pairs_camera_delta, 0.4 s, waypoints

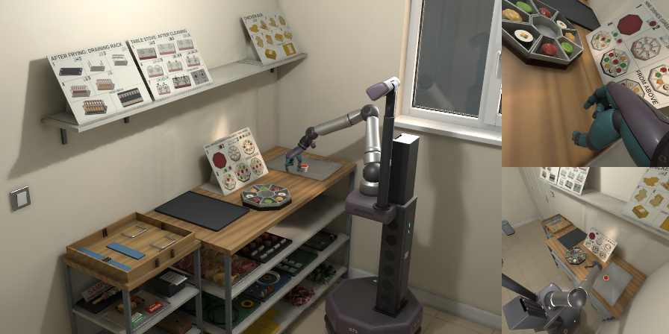R 242 15 3520, 0 93 37, -97 9 -23, 29, tips 15 17 124, 15 77 125, 6 43 74, -10 40 66, -21 39 60. Base. Camera 1406, 0 -93 -37

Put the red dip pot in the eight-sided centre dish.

position x=+73 y=-47 z=+153 rotation rx=+0.1 ry=+25.4 rz=+9.8 grip=+1 thumb thumb_x=+0 thumb_y=+0 thumb_z=+0 index index_x=+0 index_y=-1 index_z=+0 middle middle_x=+0 middle_y=+0 middle_z=+0 ring ring_x=+0 ring_y=+0 ring_z=+0 little little_x=+0 little_y=+0 little_z=+0 | base forward=+0 left=+0 turn_left=+0.0
